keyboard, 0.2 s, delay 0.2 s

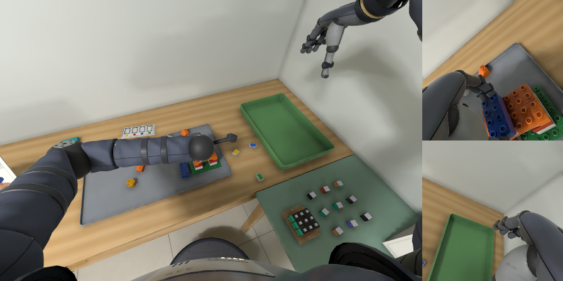R 266 232 428, 0 100 0, -7 0 100, 96, tips 15 -12 123, 21 106 124, 4 106 125, -13 107 122, -28 104 102. L -45 576 366, 1 100 2, 33 2 -95, 58, tips 14 -12 124, 24 -84 125, 6 -85 125, -10 -43 56, -22 -42 51. Camera 665, 0 81 59, 100 0 0

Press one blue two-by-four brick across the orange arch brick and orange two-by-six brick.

L> f7 x15
